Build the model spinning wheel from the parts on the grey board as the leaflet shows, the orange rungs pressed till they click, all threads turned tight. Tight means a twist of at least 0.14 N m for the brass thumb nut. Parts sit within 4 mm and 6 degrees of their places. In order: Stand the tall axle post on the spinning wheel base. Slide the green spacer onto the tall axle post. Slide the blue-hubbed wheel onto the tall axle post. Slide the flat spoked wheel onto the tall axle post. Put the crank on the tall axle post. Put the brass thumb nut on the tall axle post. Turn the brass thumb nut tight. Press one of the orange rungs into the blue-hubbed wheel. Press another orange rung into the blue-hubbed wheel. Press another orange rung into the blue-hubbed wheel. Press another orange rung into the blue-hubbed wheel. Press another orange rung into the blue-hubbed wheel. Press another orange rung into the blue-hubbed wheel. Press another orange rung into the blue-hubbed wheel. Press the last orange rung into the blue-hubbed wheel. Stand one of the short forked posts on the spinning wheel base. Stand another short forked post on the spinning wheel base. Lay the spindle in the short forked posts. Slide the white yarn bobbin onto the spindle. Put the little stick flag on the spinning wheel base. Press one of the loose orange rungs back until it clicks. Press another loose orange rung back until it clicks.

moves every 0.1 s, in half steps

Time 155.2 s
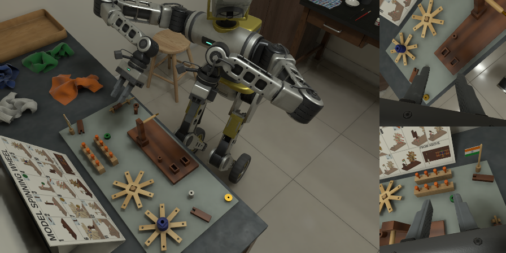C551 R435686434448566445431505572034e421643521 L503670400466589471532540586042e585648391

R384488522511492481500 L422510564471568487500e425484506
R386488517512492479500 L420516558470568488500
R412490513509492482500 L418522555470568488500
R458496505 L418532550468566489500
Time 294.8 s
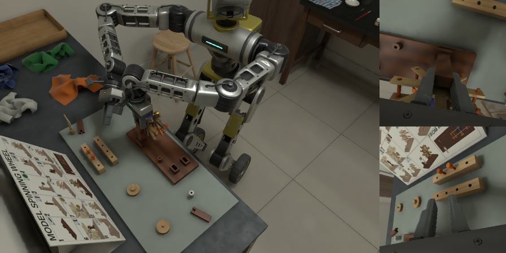C551 R427704417486557419445564554020e418661531 L461699414499600498435501576025e533656409

R484496472506552428500
R484496472507554429500
R484496472508556431500
R487496473506558432500
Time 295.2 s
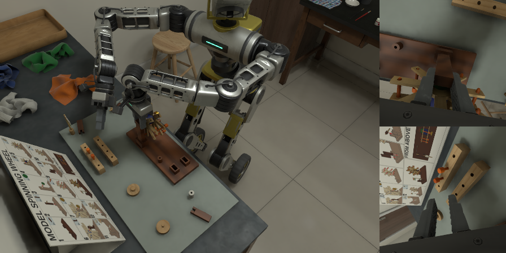C551 R424703412488567426500574567020e419660522 L461699414499600498434501576025e533656409

R488496472505560435500e507494456 Le498504501
R488498472509562437500
R487498470510564439500
R488500472508568440500
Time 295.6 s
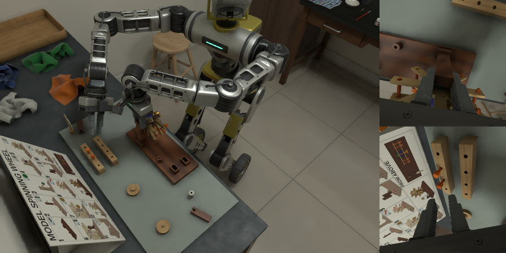C551 R421703405492577436568551552020e420660512 L461699414499600498434501576025e533656409

R491502473510570444500
R493506472511570445500
R495514471509566451500e520496450
R496528473509558460500
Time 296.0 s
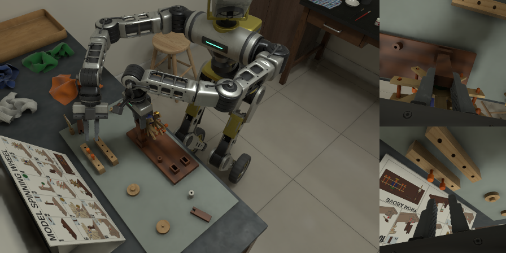C551 R419704399495584446599513511020e424660500 L461699414499600498434501576025e533656409

R496536473506540472500
R497544472503520487500
R496542475501506497500
R499534480
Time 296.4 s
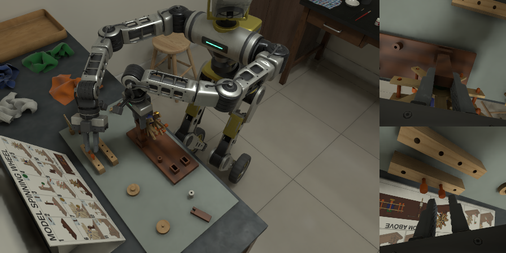C551 R418712393496586450600500492020e428663492 L461699414499600498435501576025e533656409

R500524487
R500514491
R498508496
hold
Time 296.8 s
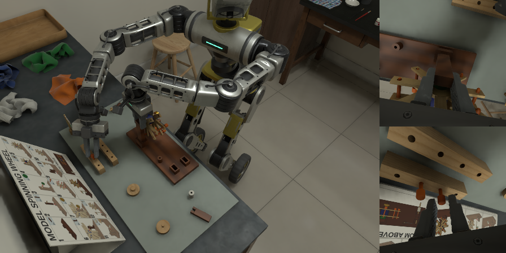C551 R418717391496586450600500492020e430665490 L461699414499600498435501576025e533656409

hold
hold
R500500500500500500480
hold
hold
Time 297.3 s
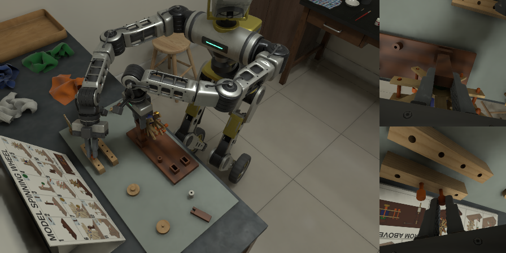C551 R418717391496586450600500492011e430666490 L461699414499600498435501576025e533656409

hold
R500486500
R500464500
R500448500498500501500
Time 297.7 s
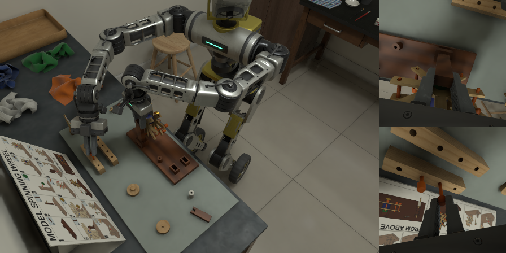C551 R418713391496586450600500492011e429664490 L461699414499600498435501576025e533656409

R498444501495498503500
R496446513486496512500
R492450533473494522500e461480578
R493456553463492530500e454490613
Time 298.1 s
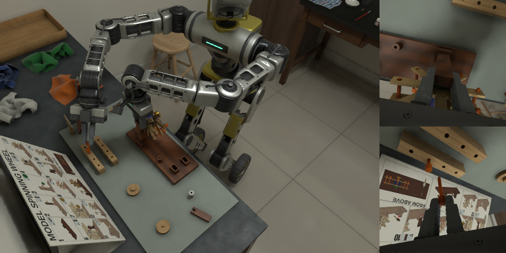C551 R417700395487577438599512494011e425660499 L461699414499600498435501576025e533656409

R500466572458490532500e459502628
R509474585457490535500
R521480590458492537500
R530484590459494538500e498556622 Le500502500
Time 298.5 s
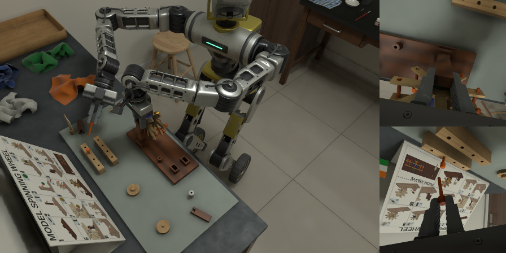C551 R419695414475549416593535493011e418663527 L461699414499600498435501576025e533656409

R537488587462496539500e511568606
R539490583463500538500e521568595
R547490577465502538500e523552578
R554490572467504537500
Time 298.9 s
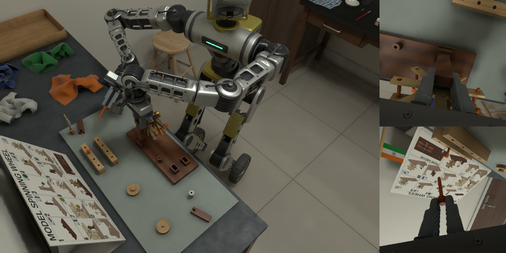C551 R429693432465517408580556481011e422676548 L461699414499600498435501576025e533656409

R560492566466504535500
R576492563465506538500
R595492560464508540500
R609490548463512538500
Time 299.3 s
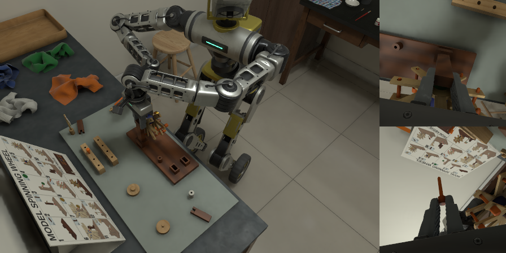C551 R444692444461489408564568464011e426685553 L461699414499600498435501576025e533656409

R616490531466512535500e530610440
R623490508475510526500e543616416
R625490487483508520500e559614403
R622490461e574604394
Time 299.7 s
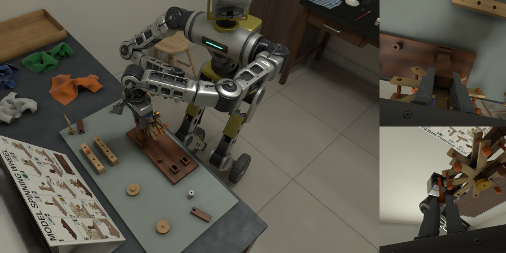C551 R472690446459463417546570446011e435709537 L461699414499600498434501576025e533656409

R613490444e583586389
R596488427e580560391
R572486421e567534402
R536486428
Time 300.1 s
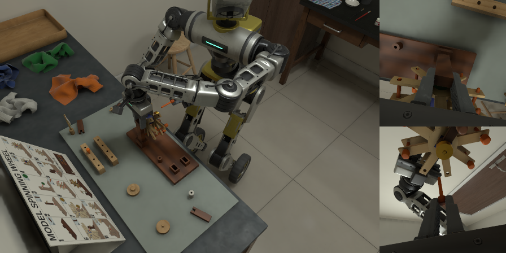C551 R491687431459462417546570445011e452723515 L461699414499600498434501576025e533656409

R504492442
R492496466
R496500488500500500500
hold
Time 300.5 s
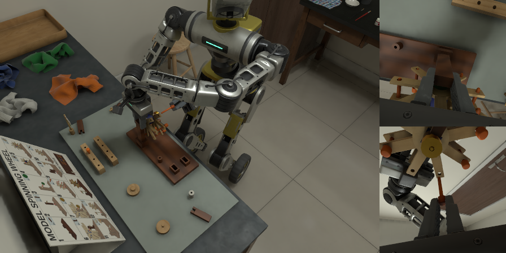C551 R490686425459462417546570446011e454722509 L461699414499600498435501576025e533656409

hold
R493502495500498500500
R488504490
R486502489500498500500
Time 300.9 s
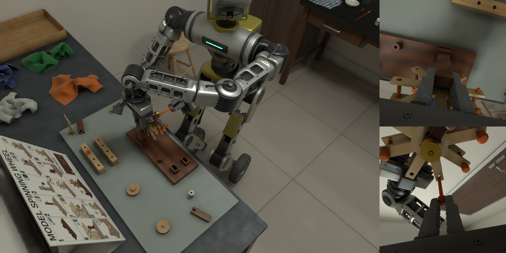C551 R489687424460462417546570446011e453722509 L461699414499600498435501576025e533656409

R488500490
R491500491
R492500493
hold
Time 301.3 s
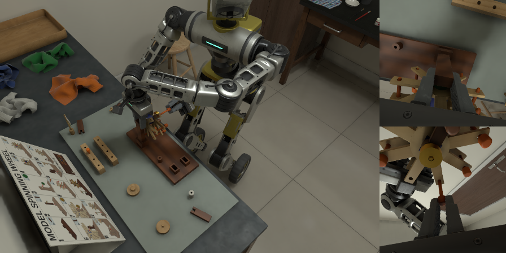C551 R487687422460462416546570446011e451721509 L461699414499600498435501576025e533656409

R497500499
hold
hold
R491500491
R480500483
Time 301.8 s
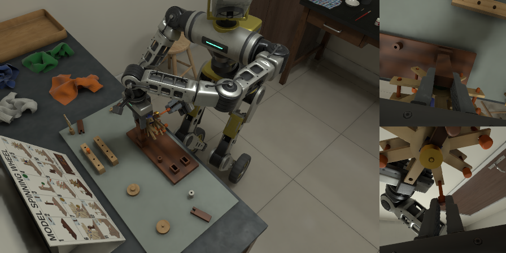C551 R487687421461462416547570446011e451721509 L461699414499600498435501576025e533656409

R479498481
R483498484e486488494
R487502484
R487504484
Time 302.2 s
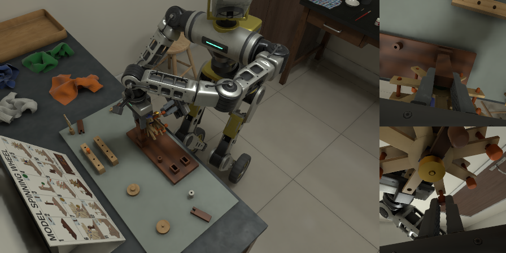C551 R482686418460462416546570446011e448718508 L461699414499600498435501576025e533656409

R484500481 L502504504
R479500479 L504504504
R479500481 L505504506
R477500485 L507504510
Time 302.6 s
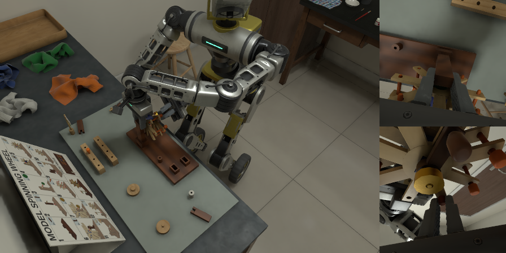C551 R480687414462462416547570447011e447717507 L461699413498600498435500576025e533656409

R487502496 L506504508
R496502506 L504504507
R504504512
R505504511
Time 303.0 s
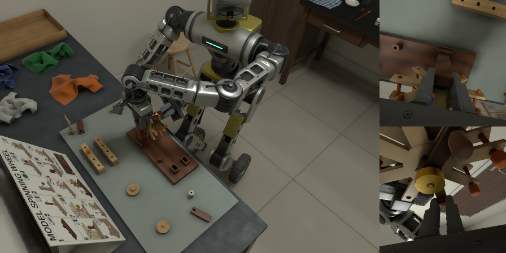C551 R480687415461462416546570446011e448718508 L461699414498600498434500575025e533656409

R505502506
R504502503500500500500 L502504504
hold
hold
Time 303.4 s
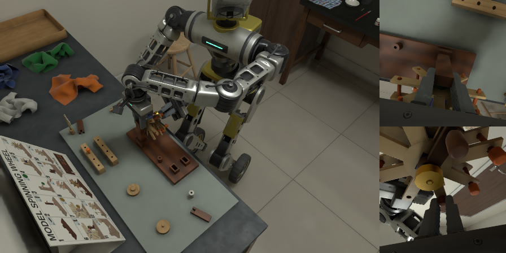C551 R481687415461462416546570446011e448718508 L461699414498600498434501575025e533656409

R501500502500500500513
hold
hold
hold
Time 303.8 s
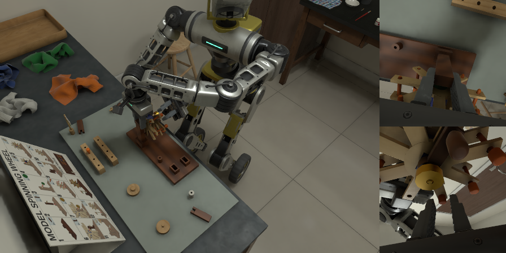C551 R481687415461462416546570446024e448718508 L461699414498600498434500576025e533656409

R500502504
R506510526498500496500e496502515
R508516552497498495500
R484514575495494489500
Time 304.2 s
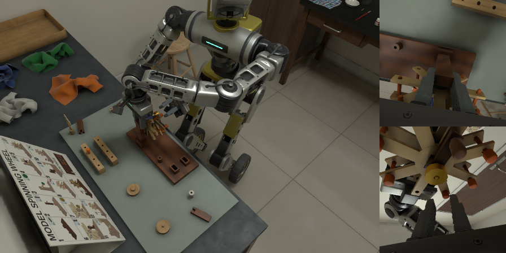C551 R482689423461462416549568446024e448719512 L461699414498600498434500576025e533656409

R454506586491492482500
R427494581489490479500e440458599
R408482566488490477500e433434598
R394478544492490475500e437418592
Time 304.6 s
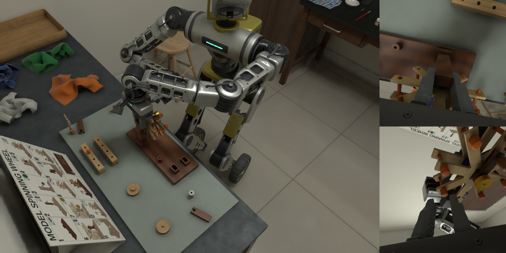C551 R465687439461462416563555446024e436711532 L461699414498600498434501576025e533656409

R390480522498490474500e445410583
R394490497515488468500e454404565
R403500477533488463500e462404550
R419506467542488463500e475416530
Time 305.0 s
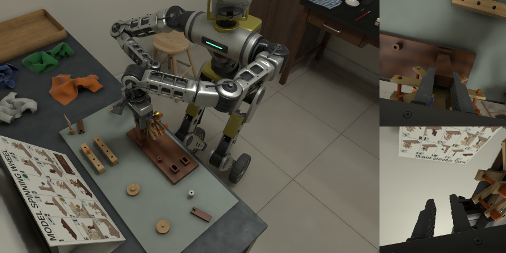C551 R443686437462485409580545459024e426690547 L461699414498600498434500576025e533656409

R432512462543490465500e479428513
R441518458542492468500e481442494
R445522456543494470500e482450478
R448524454545496469500
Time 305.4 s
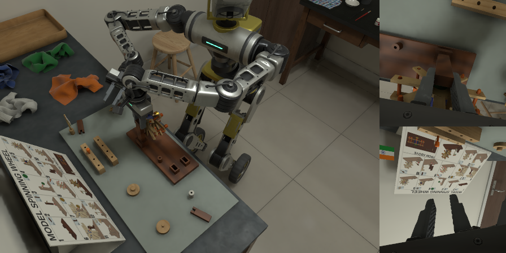C551 R430689428468522408591535476024e422677546 L461699414498600498434500576025e533656409

R453526450545496469500
R456530448545496469500
R456534444549496469500
R457538441551498468500
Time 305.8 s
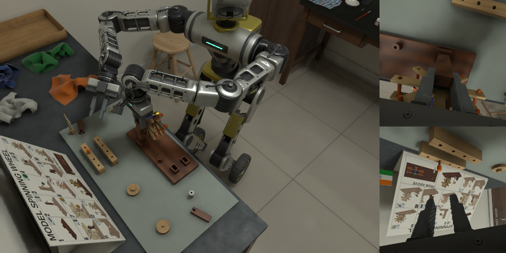C551 R420695416479558421597520488024e419670533 L461699414498600498434501576025e533656409

R462542438550498470500
R467546443548498471500
R478548451542500477500
R486552458533502481500
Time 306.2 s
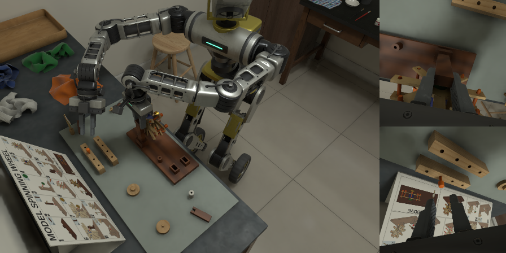C551 R414703405492581442600505493024e421667509 L461699414498600498434501576025e533656409

R492554466520502490500
R495552471507502496500
R494542479
R496532484
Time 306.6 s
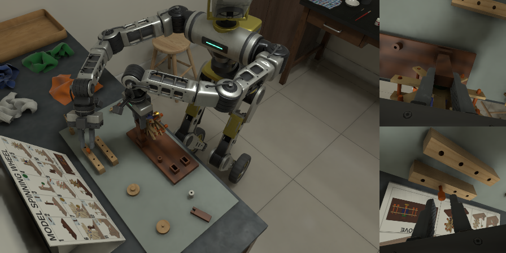C551 R413714398496586450600501493024e426670497 L461699414498600498434500576025e533656409

R499520489
R499512494
hold
hold
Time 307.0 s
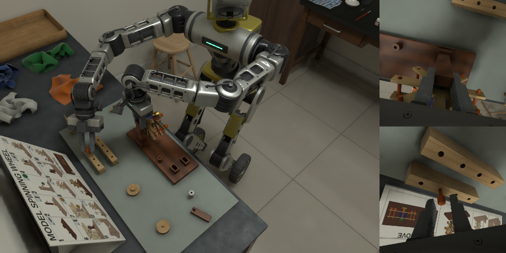C551 R413717397496586450600501492024e427671496 L461699414498600498434500576025e533656409

hold
R500500500500500500476
hold
hold
